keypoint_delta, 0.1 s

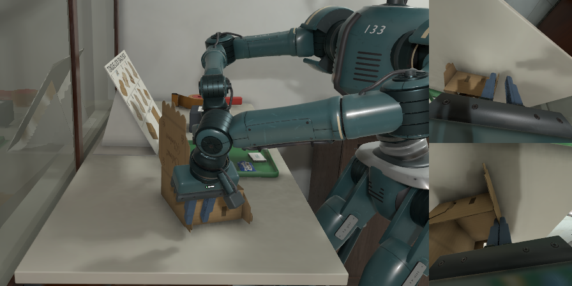R 29 412 1090, 11 95 -29, 93 1 36, 0. L -18 405 836, -14 91 40, -93 1 -36, 22. Base. Camera 471, 1 29 96, 100 -4 0

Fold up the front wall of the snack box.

R500501500504499501496499498 L500506504498501500498501500
